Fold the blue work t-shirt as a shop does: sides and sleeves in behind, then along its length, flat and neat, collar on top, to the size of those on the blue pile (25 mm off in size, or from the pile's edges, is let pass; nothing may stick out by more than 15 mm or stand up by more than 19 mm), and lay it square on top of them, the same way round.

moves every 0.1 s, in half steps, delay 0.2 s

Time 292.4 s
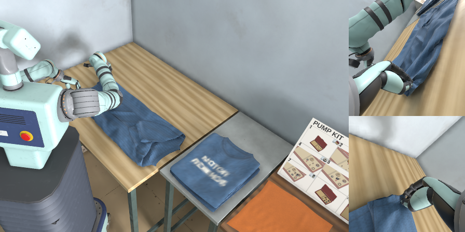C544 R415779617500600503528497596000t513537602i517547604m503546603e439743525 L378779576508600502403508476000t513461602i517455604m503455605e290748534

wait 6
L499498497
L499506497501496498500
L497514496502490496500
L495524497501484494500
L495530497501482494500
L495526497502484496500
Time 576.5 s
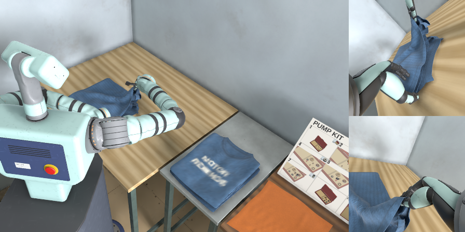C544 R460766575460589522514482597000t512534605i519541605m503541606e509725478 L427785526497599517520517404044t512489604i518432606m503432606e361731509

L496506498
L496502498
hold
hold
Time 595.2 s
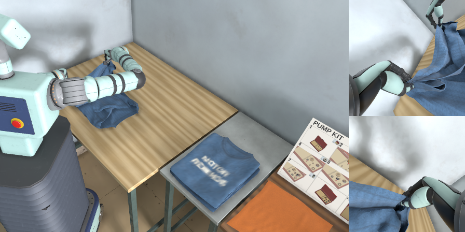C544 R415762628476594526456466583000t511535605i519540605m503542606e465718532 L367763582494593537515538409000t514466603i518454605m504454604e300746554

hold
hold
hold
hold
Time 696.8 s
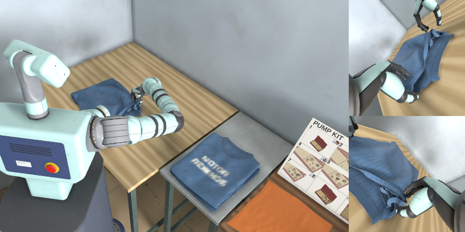C544 R462779563496600504433494574035t513515604i518563606m503563606e509730478 L425781525497599514523514404044t513489604i518433605m503432606e358755493

R478498509495492496500 L491496505
R480498508495492496500t500498500i500502500m500502500 L492498503t500502500i500498500
R483504507497492496500 L495498502497500501500
R483510507499494497500t500498500 L495496502
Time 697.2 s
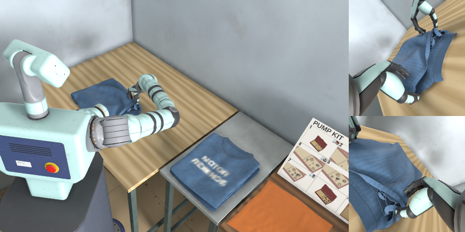C544 R458779566499600500429499570039t513514604i518565606m503565606e504729483 L424781527497599513523513404048t512491605i518431605m503430606e357754494

R488516505501496498500i500501500m500501499
R491520505501496498500
R496516498500498500500t500499500 L496498498
R504508493m500501500
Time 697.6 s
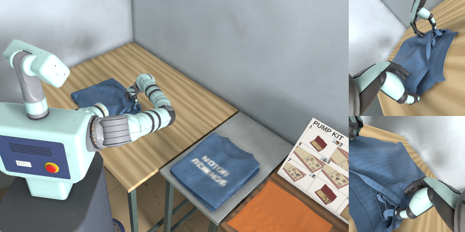C544 R455783568500600499426501567042t513512604i518567606m503567605e500730486 L423781527496599512523512403049t512492605i518429605m503430606e356754494

R512504486 L498496499
R519502480
R523500480
R521500479
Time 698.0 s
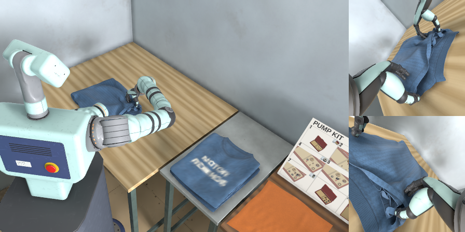C544 R457785566500600499425500566043t513511604i518567606m503568605e500731485 L423781527496599512523512403049t512492605i518429605m503430606e356754494

R520498481
R519498485
R519498485
R519498485
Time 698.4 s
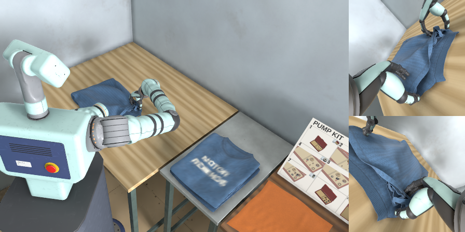C544 R463786562500600500425500566044t513511604i518568606m503568605e505732480 L423781527496599512523512403049t512492605i518429605m503430606e356754494

R519498485i499500499
R518496486
R516496486
R517496484
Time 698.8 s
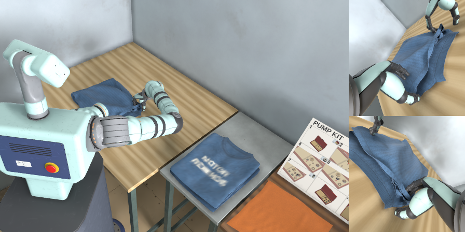C544 R467786559500600500425500566044t513511604i518568605m503568605e508731477 L423781527496599512523512403049t512492605i518429605m503430606e356754494

R516496486
R512496488i501500501
R510496489
R506494492
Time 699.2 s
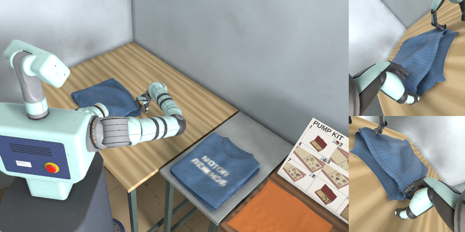C544 R471786556500600500425500566044t513511604i517568605m503568605e510731474 L423781527496599512523512403049t512492605i518429605m503430606e356754494

R505492494
R503488495
R502486496
R502486496
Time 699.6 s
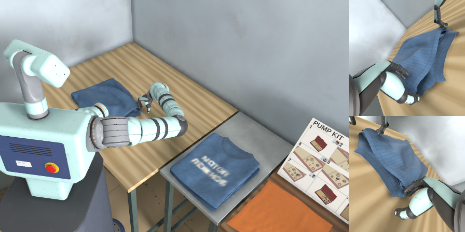C544 R473785555500600499425500566044t513511604i518568606m503568605e512730473 L423781527496599512523512403049t512492605i518429605m503430606e356754494

R499486497
R499486497
R499486497
R496488498
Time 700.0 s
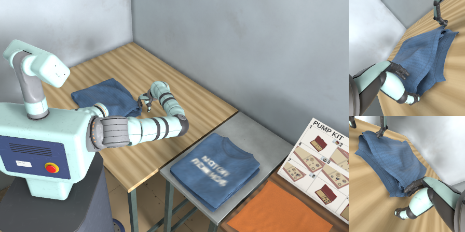C544 R473783555500600500425500566044t513511604i518568606m503568605e513729472 L423781527496599512523512403049t512492605i518429605m503430606e356754494

hold
R499494497
hold
hold
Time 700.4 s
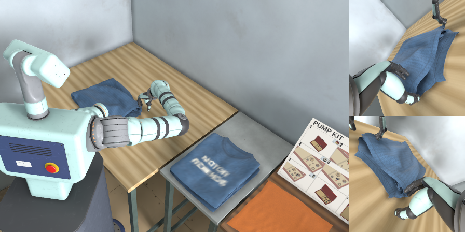C544 R473781554500600499425500566044t513511604i518568606m503568605e514728472 L423781527496599512523512403049t512492605i518429605m503430606e356754494

hold
R497496501500498500500
R495496502t500499500 L499498497
R493494501502498501500 L500500496
R492492503504498502500t500498500i500501500m500501500 L503500495503500499500
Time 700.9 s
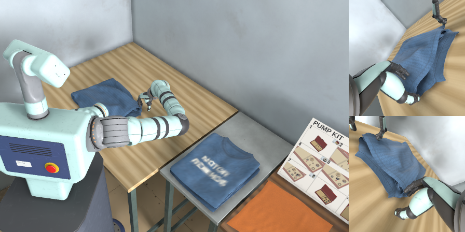C544 R473781555500600499425500566044t513511604i518568606m503568605e513728472 L423781527496599512523512403049t512492605i518429605m503430606e356754494

R491492505505496504500 L504498495
R491494505505496504500t500498500i500502500m500502500 L504498495
R488496505505496504500 L505502494
R488496507505494504500t500498500i500502500m500502500 L505502494
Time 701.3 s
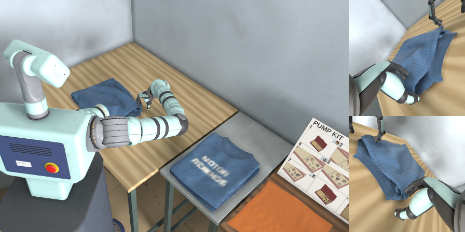C544 R472780556498600502423497564046t513510604i518568606m503569605e513729473 L424782527497599513523513404049t512492605i518429605m503430606e357754494

R487496509506494505500 L502502496503500499500
R486498511505494507500t500498500i500502500m500502500 L502504496
R483502512504492506500 L499504497
R482506514505492504500 L499506497e500492509
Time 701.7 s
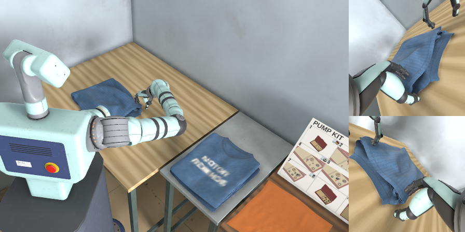C544 R469780558493600505421491560050t512508604i518570606m503571605e511731474 L425783526497599514523514404049t512492605i518429605m503430606e358754494

R485508513506494505500 L498506499
R489508508505494504500 L498506499
R495510502503494504500 L499506497
R496510500 L496506498
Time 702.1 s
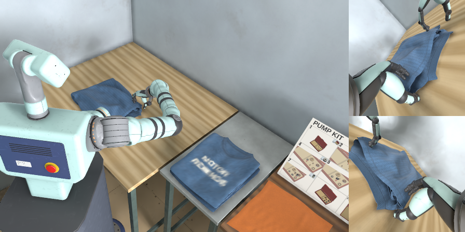C544 R466782561488599508418486555052t512507604i518572606m503572605e507734476 L426785526497599514523514404049t512492605i518429605m503430606e358753495

R498510499502498501500 L496504498
R499512497 L498504499
R499512497502500501500 L498504499
R498508499 L499502497m500499499
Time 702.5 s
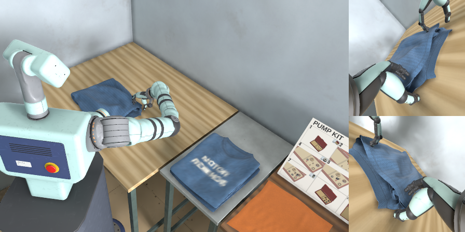C544 R466786562486599509417484553052t512507604i518572606m503572605e504736477 L426787526497599514523514404049t512492605i518429605m503430606e357753495

R498504499 L499502497
R498502499
hold
Lm501500500
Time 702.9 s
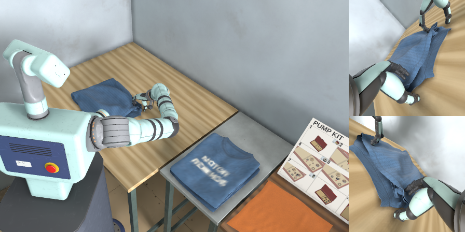C544 R466788562486599509417483553052t512507604i518572606m503572605e504737477 L426788526497599514523514404050t512492605i518429605m503429605e357753495

hold
Ri499501499 Lm501500501
Lm500500501
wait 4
Ri500500501
hold
Lm499500500
Ri501499500
hold
R497498496 L498500499
L498502499
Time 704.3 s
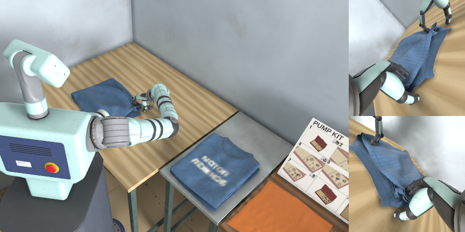C544 R466788562486599509417483553052t512507604i518572605m503572605e503737477 L426788526497599514523514404050t512492605i518429605m503429605e357753495

R498498499 L496502498
R498498499 L496502498
Lm501500500
R496498498
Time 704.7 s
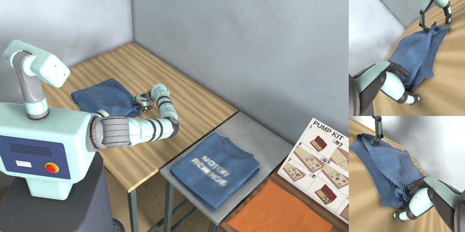C544 R466788562486599509417483553052t512507604i518572605m503572605e503737477 L426789526497599514523514404050t512492605i518429605m503429605e357753495

R498500499 L498500499
hold
R496498498500498500500
hold
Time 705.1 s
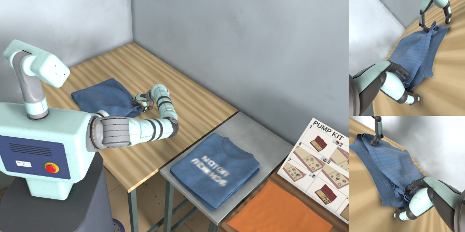C544 R466789562486599509417483553052t512507604i518572605m503572605e503738477 L426789526497599514523514404050t512492605i518429605m504429605e357753495

R499496497i499500500
hold
hold
hold
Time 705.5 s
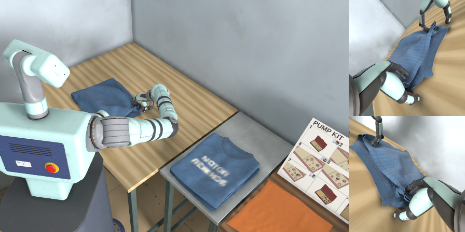C544 R466789562485599509417483552052t512507604i517572605m503572605e503738477 L426789526497599514523514404050t512492605i518429605m504429605e357753495

hold
R498500499501500503500 L498500499
R498502499504500506500i501500500 L498500499500500500500
R498500499504500506500 L498500499
Rt500501500 L498500499500500500500t500499500i500501500m500501500
R498500499502500501500t500503500i500499500m500499500 L497502501502500501500t500497500i500502500
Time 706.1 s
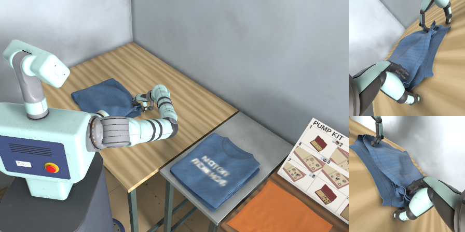C544 R466789562483598511417479552053t513506604i518572605m503572605e503739477 L426789526497599514523515404050t512492605i518429605m504429605e357753495

R496500500503500504500t501510500i500494500m500497500 L496502503t501490500i499506500m500503500
R495502502t501517498i499489499m500494499 L496500503502500501500t501482498i499511499m500506499
R495500502503502504500t502526496i499483498m500491499 L497500505t502473495i499516498m500509499
R493498501503500504500m500491499 L498500504503500499500t501480495i500514497m500510498
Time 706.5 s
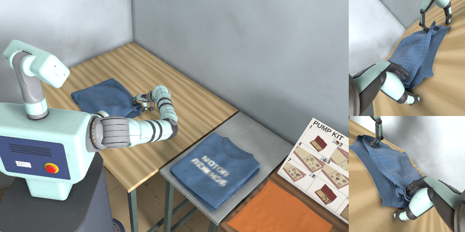C544 R465789562481597512417477552050t513508604i518571605m503571605e502739476 L425789526496599515523516404048t513491605i518431605m504430605e358753495

R494498499503500504500t500511498m500492500 L497500501504500500500t499507501i501499500m500499501
R494498499505500504500t500503500i500495500m500493500 L496498500504500500500t499511503i501496501m500498501
R494498499505500504500t499497501i501498500 L497498501504500500500t499513503i500494502m500498502
R496498500504500506500t499496501i501500500m500498500 L497500501504500502500t500503501m500499501
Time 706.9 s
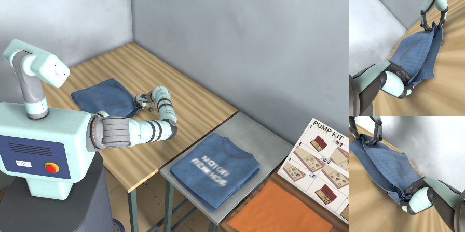C544 R464789563478597513418474552014t514531601i517556604m503562604e502740476 L425790528496598517523518404015t514469601i517445603m504438604e357753495

R495500502504500506500t499494502i501502501 L496500503504500502500t500495500i500502500m500501501
R495500502504500506500t499492502i500504501m500501500 L496500503504500500500t501487497i500508498m500503499
R496498500504500506500t499494502m500501501 L496500505506500501500t502479493i500514496m500506498
R494498499504500506500t500498501i500501501 L497500505506500501500t502481493i499513496m500506498
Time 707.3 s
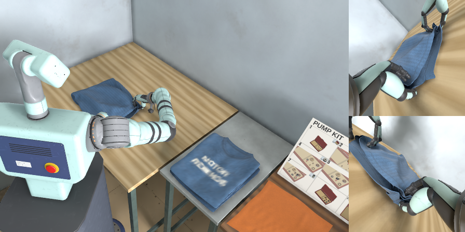C544 R463790564473595517420468551017t513527603i518555604m503558605e500743476 L425790528495598521523522405026t513478604i518440605m504438605e357753496

R493500501504500506500t500504500i500497500m500498500 L498500504508500502500t502483493i499512496m500506499
R495500502505500504500t501513496i500491498m500495498 L497498501508500502500t501489496i500509498m500506500
R495498502t502521492i499486495m501491497 L496498503t501489496
R493496501t502521491i499485495m501491497 L496498503503500499500t501488495i500511497m500505500
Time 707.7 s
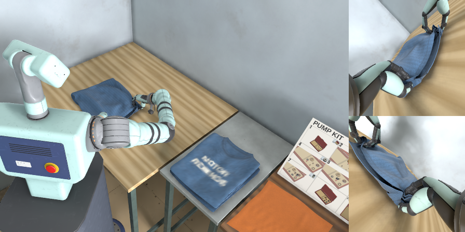C544 R462789564469593519421463549017t513527603i518555605m503558605e499744475 L425790529493596527522527407003t514463600i517450602m504444603e358753496

R493496501 L496498503t501486494i499512496m500505499
R493496501i500489496 L496498503m500505499
R493498501t502516493m500495499 L497498505t501485493i499513495m500505499
R493498501i500488496m500494499 Lt501484493i499514495
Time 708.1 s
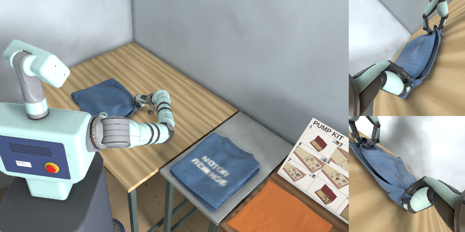C544 R461789565468593520422462549002t513536601i517549603m504552603e498744476 L424790530494596528523529407001t515462601i518450604m504448603e357752496

R495496502 L496500503m500505499
R495496502t502517492i500486495m500493498 L496500505i500515494
R493498501 L496498505t502483491i500516493m500505498
R493498501t502519491i499486494m500493497
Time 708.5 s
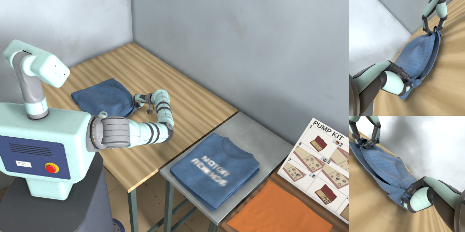C544 R461789565468593520422462549002t513536602i517549604m504551604e498744476 L424790531494596528523529407000t514462601i516450605m503449603e357752496

R496498500 L497500501m501505498
R498500499 L497502501
hold
Ri500485494
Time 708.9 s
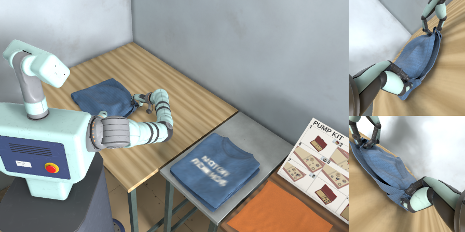C544 R460789566468593520422462549001t513536602i517549604m504551604e497744476 L424790532494596528522529407000t513462602i514450604m503450603e357752497

hold
hold
Rm500493497
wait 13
R498496499 L496498500
R497494501 L496496500
R497490501 L496492500502500501500
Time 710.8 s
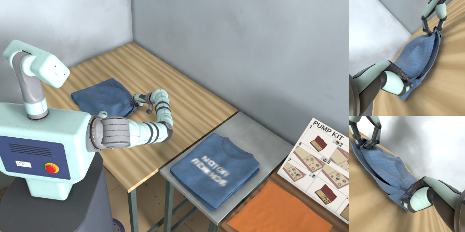C544 R460789566468593520422462549001t513536602i516549604m504550604e497744477 L424790532494596528522529407000t513462601i514450604m504450603e357751497

R496486500 L496488500
R496482500 L496482500502500501500
R496478500 L496478500
R497476501501500503500 L496478500502500501500
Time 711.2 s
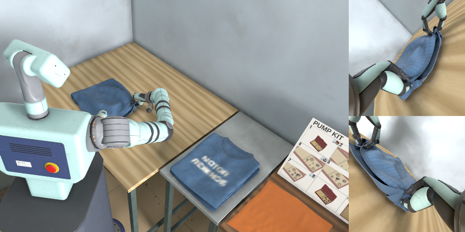C544 R460787566468593520422462549001t513536602i516549604m504550604e498743477 L424788533493595529522530407000t512462601i514450604m504450603e357752497

R495474502 L494476499504500502500
R495474502502500501500 L494474499504500500500
R496474503 L496476500
R496476503502502501500 L496478500502500501500
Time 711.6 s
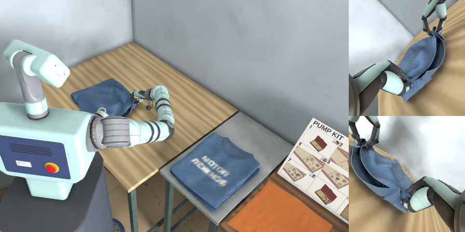C544 R459783567467592521422461549001t513536602i516549605m504550604e499742477 L423783533492595531522532408000t512462601i514450604m504450603e356752496

R496478500 L496478500504500502500e502494505
R496480498501500503500 L496482498
R497484501 L496484498
R497488501 L496488498
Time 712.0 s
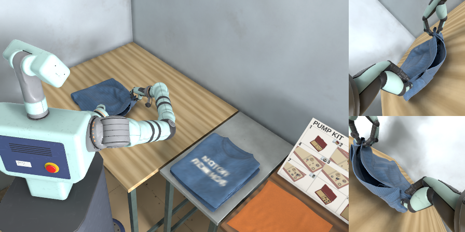C544 R459779567467592522423460549001t513536602i516549605m504550604e500741477 L422779533492594533522534408000t512462601i514450604m504450603e356752497

R496490498 L496492498502500501500
hold
L498496499
hold
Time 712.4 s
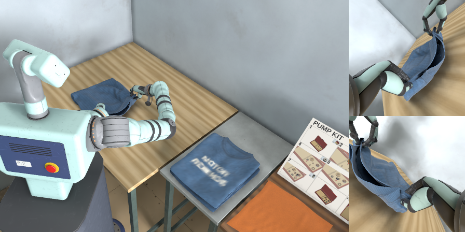C544 R459777568466591522423460549001t513536602i516549605m504550604e501740477 L422777533492594533521534409000t512462601i514450604m504450603e356752496

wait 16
R498494499
R497492501 L496496498501498498500
R497492501 L496494498
R496490500499502502500 L496494498503498499500
R496488500 L496494498504498497500
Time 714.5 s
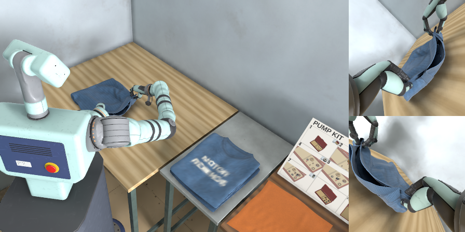C544 R459776568466591522423460549001t513536602i516549605m504550604e501740478 L422777533492594534522535409000t512462601i514450604m504450603e356752496

R496486503499502502500 L496492498504498497500
R496484503498502504500 L496490498504498497500
R496482503 L496490498504498495500
R496482505498500504500 L494488499504498495500
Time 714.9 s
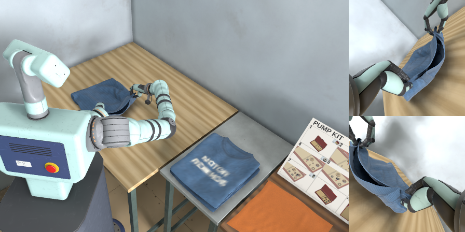C544 R458775569465591521424459551001t513536602i516549605m504550604e501739478 L422776534492593535524536410000t512462601i514450604m504450603e356753496

R496480505498502504500 L493488501504496497500e499508493
R495478506498502504500 L493488501506496496500e501510489
R495478506498502504500 L494486499507496495500e498508490
R493476505498502504500 L494484499507496495500e500506491
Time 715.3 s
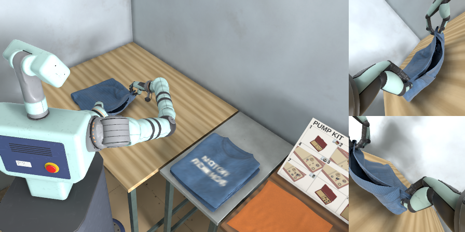C544 R458771570462590520426458552001t513536602i516549605m504550604e500738480 L421774534494592538527538412000t512462601i514450604m504450603e356755494

R493474505497502505500 L492482498507496495500e500508491
R495472506497504505500 L491482500507496495500e500508491
R494472508497504505500 L492480503507494495500
R492470507497502505500 L490478502507494495500
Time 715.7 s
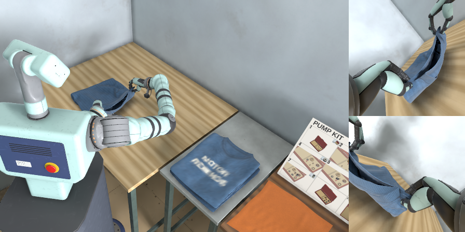C544 R456766572459589519429456554001t513536602i516549605m504550604e500736481 L420771534497590543532541415000t512462601i514450604m504450603e355757491

R490470506497502505500 L490478502508494493500
R490470506499504506500 L490478502510494494500e500506491
R490468506 L488474501510494494500e501508489
R488466505501502503500t503519491 L487472503510494494500e500506491
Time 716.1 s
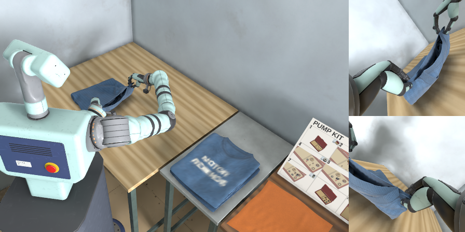C544 R455760574456588518432454557001t513536602i516549605m504550604e500734483 L418767536500588548538544419000t512462601i514450604m504450603e355758490

R488466507500504504500 L488472505510494494500e502506492
R488464507500504504500 L489472504508494493500
R488464507502502505500m500493497 L487470503507494495500
R487464509502502505500t503520490 L487466505508494497500e508502493
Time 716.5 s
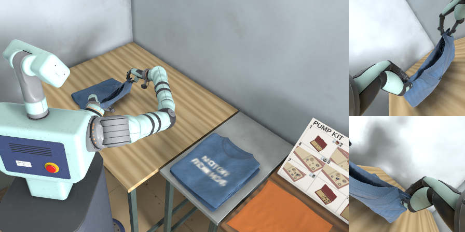C544 R453754576454586519435452559001t513536602i516549605m504550604e500731485 L416761537502584554544548424000t512462601i514450604m504450603e355760487

R485464508500504504500i500484493 L486462506508492497500e509500495
R484462505501504503500 L485460508506492496500
R485462504501502503500 L484458510506494496500
R486462506502502505500 L484458510508494497500
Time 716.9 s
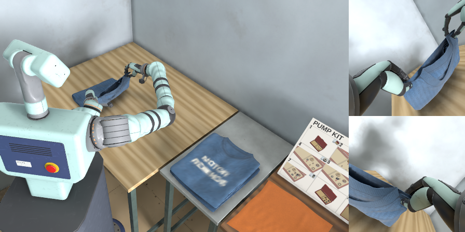C544 R450747578451585520437450560001t512536602i516549605m504550604e500729486 L414755538501582558548550428000t512462601i514450605m504450603e357760486

R486460506502504505500 L484458510508492497500e506488514
R485462504500506504500 L485456508506492496500e505486516
R486460502501506503500 L483454507506494496500
R484458501501506503500 L481458506505494498500
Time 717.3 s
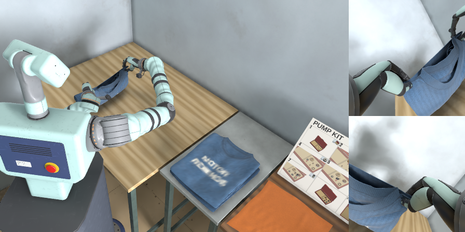C544 R447738580449583522441447561001t511536602i514549604m504550604e500726488 L410745542500579562554552434000t512462601i514450605m504450603e358758489

R484460501501506503500 L481460506505494498500e504488515
R486460502501506503500 L484458505505494498500e501484521
R484458501501506503500 L483458507504496497500t504483492
R484460501501508503500e505476507 L481460506504496497500
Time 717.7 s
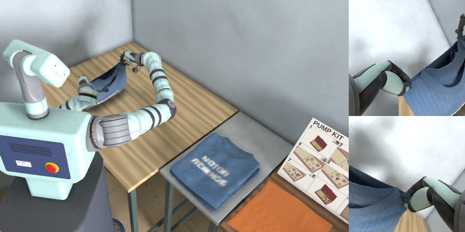C544 R444731581448582525445446563001t511536602i514549604m504550604e500723489 L407737543499577564557553438000t512462601i514450605m504450603e359756491

R487462500501508503500 L482460505504496497500
R487462500501506503500 L482460505503496499500i503517493e503484517
R487462500501506503500 L482462505503494499500m500505498e501480521
R489466499501506503500 L481462506504494497500t504483491e501484516
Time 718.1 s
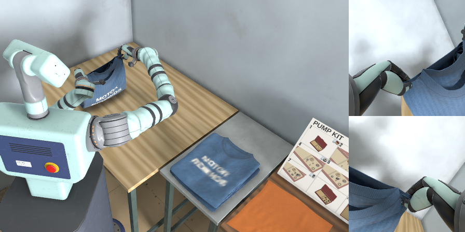C544 R441722582448581528450445566001t511536602i514549604m504550604e502717490 L403727545498575566561553441000t512461601i514450605m504450603e361753495

R490468497501508503500 L481464506504496497500
R489468495500510500500 L482466505504498497500i496514494m500505498
R490472493500510500500 L483466503503498499500
R490472493500510500500 L482468505503498499500
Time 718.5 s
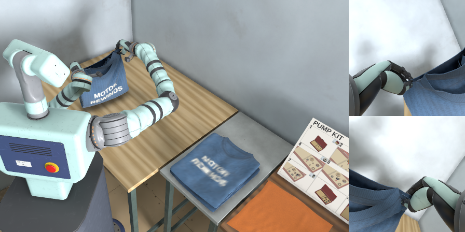C544 R439715583448580531455444569001t511536602i514549604m504550604e503713490 L400719547497574567563553444000t513461602i521453604m504451603e361750497

R488474492498510499500 L480470504501502498500t504482491i498515493
R489476490498510499500 L479470503499504497500e499494506
R489476490500510500500 L480472504499504497500e499494506
R490478488500508500500 L481474502500504500500e496494507
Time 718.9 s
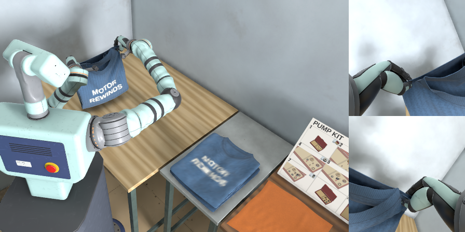C544 R438710582451580534460444573001t511536602i514549604m504551604e505708490 L396713549499573568564553444000t511461602i517453604m504451603e362748499

R490478488500508500500 L481476502500504500500i500516493e496494507
R490480488500508500500 L481478502501504498500e496496507
R490482488500508500500 L481480502501504498500e496496507
R491484491498506499500 L482480500e497494505
